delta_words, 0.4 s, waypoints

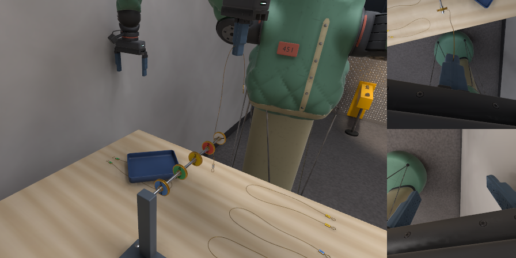R -235 288 1029, 0 100 0, -93 0 36, 110. L 117 109 636, 0 100 1, -52 0 85, 0. Camera 473, 3 47 88, 100 -7 0

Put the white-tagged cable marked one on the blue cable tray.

R right 0 L left 137 up 2 away 9 cw 29
